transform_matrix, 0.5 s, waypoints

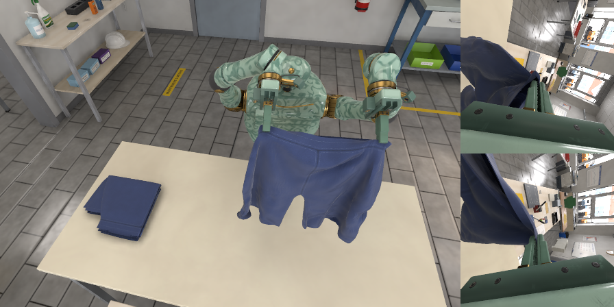R 635 -86 580, 87 1 -50, 50 2 87, 4. L 641 223 577, 86 2 -51, 51 1 86, 3. Base. Camera 1198 -98 1106, -65 -11 -75, -13 99 -3
right matrix: -0.013 0.499 0.867 0.635 1.000 0.016 0.006 -0.086 -0.011 0.866 -0.499 0.580; gripper: 0.004
left matrix: -0.017 0.513 0.858 0.641 1.000 0.005 0.016 0.223 0.004 0.859 -0.513 0.577; gripper: 0.003
base: 0.000 0.000 0.000

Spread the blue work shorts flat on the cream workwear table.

right matrix: -0.013 0.496 0.868 0.634 1.000 0.016 0.006 -0.086 -0.011 0.868 -0.496 0.581; gripper: 0.001
left matrix: -0.017 0.510 0.860 0.640 1.000 0.006 0.016 0.223 0.003 0.860 -0.511 0.577; gripper: 0.001
